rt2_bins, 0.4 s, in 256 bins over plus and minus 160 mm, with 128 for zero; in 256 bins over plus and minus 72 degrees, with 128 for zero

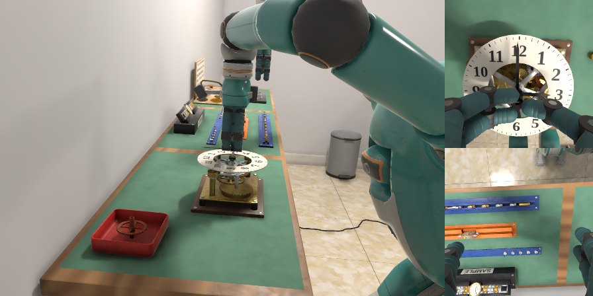R 416 -338 213, 0 0 -100, 0 100 0, 126, tips 0 -75 146, 12 74 147, -12 74 147. L 473 91 102, 0 3 -100, -3 -100 -3, 3, tips 0 11 129, 12 -8 131, -12 -9 130. Base. Camera 446 903 355, 6 -95 -30, -100 -8 5

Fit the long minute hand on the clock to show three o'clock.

0 128 128 128 128 128 128 0 128 128 128 128 128 128 128 128 128 128 128 118 128 128 127 255 128 128 128 128 128 128 128 128 128 128 128 128
